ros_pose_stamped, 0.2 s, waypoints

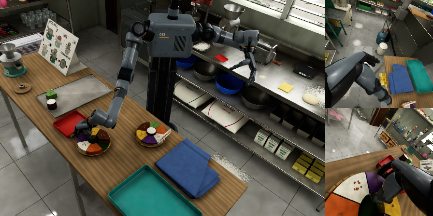R 556 -538 37, 0 -1 -100, -48 -88 1, 34, tips 16 11 124, 26 79 125, 6 45 63, -14 43 56. L 513 305 430, 32 -70 -64, -61 -67 42, 96, tips 17 13 122, 29 -106 124, 6 -107 125, -18 -107 121. Base. Camera 1587 -309 1188, -73 15 -67, 12 99 9
right_pose: {position: {x: 0.5562, y: -0.5381, z: 0.0366}, orientation: {x: 0.968, y: -0.250, z: 0.001, w: 0.004}}
right_gripper: {position: 0.0339}
right_thumb: {thumb_x: 0.0163, thumb_y: 0.0113, thumb_z: 0.1237}
right_index: {index_x: 0.0265, index_y: 0.0789, index_z: 0.1250}
right_middle: {middle_x: 0.0056, middle_y: 0.0445, middle_z: 0.0632}
right_ring: {ring_x: -0.0135, ring_y: 0.0426, ring_z: 0.0562}
left_pose: {position: {x: 0.5135, y: 0.3053, z: 0.4304}, orientation: {x: 0.869, y: -0.250, z: 0.278, w: 0.323}}
left_gripper: {position: 0.0960}
left_thumb: {thumb_x: 0.0168, thumb_y: 0.0126, thumb_z: 0.1220}
left_index: {index_x: 0.0291, index_y: -0.1059, index_z: 0.1235}
left_middle: {middle_x: 0.0056, middle_y: -0.1069, middle_z: 0.1246}
left_ring: {ring_x: -0.0180, ring_y: -0.1070, ring_z: 0.1210}
base: {forward: 0.0000, left: 0.0000, turn_left: 0.000}

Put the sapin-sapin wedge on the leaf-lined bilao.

right_pose: {position: {x: 0.5563, y: -0.5380, z: 0.0367}, orientation: {x: 0.968, y: -0.250, z: 0.002, w: 0.004}}
right_gripper: {position: 0.0350}
right_thumb: {thumb_x: 0.0163, thumb_y: 0.0097, thumb_z: 0.1237}
right_index: {index_x: 0.0265, index_y: 0.0803, index_z: 0.1251}
right_middle: {middle_x: 0.0056, middle_y: 0.0446, middle_z: 0.0640}
right_ring: {ring_x: -0.0133, ring_y: 0.0422, ring_z: 0.0569}
left_pose: {position: {x: 0.5132, y: 0.3055, z: 0.4304}, orientation: {x: 0.869, y: -0.250, z: 0.278, w: 0.323}}
